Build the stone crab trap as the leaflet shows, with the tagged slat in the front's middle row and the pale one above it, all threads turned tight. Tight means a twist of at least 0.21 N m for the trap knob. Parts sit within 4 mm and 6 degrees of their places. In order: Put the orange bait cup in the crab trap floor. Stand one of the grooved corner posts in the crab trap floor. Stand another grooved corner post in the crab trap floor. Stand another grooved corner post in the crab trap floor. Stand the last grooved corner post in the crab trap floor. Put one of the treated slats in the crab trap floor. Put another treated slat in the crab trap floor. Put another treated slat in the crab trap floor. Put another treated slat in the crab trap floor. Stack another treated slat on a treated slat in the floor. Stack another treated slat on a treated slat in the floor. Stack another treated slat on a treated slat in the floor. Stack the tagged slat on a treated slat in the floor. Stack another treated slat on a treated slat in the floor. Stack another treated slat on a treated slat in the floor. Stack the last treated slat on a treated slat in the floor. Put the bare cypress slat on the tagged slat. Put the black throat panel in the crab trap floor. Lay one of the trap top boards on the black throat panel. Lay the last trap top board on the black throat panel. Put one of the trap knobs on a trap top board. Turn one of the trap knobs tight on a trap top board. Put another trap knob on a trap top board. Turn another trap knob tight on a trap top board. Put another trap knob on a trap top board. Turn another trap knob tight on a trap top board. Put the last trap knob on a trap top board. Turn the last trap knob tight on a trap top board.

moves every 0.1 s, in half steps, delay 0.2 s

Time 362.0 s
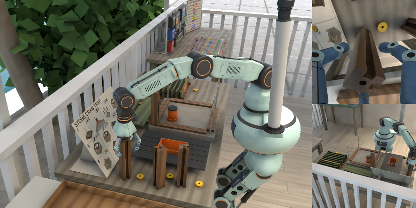C528 R472696513499600500552500415063t500461646i534520646m466520646e549609548

Rt500512500i490494500m510494500
Rt500512500i490494500m510494500
Rt500512500i490494500m510494500
Rt500511500i500501500m501499500
Rt500502499i494498498m506497498
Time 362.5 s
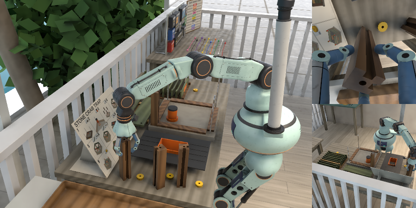C528 R472696513499600500552500415043t500472647i527515647m473515647e549609548

Rt500503497i488494495m512494495
Rt500504496i483491493m517492493
R500496500i484493494m516494494
R500484500i485495494m515496494
R500470500
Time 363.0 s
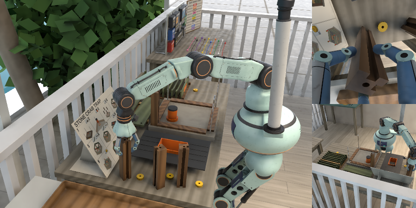C528 R472696513499600500552500415038t500476645i526513646m475512646e549610548

R500466500m515497494
R500466500i484496494
R500478500
R500492500
Rm516497494
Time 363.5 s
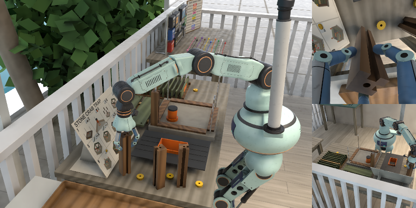C528 R472688513499600500552500415038t500476645i526513646m475513646e550606549

hold
R501496503i485496495
R501482520500504500500t500504499i485497495
R499464542500506500500
R498448572498510499500m516497495
R498440595498512499500i484496494
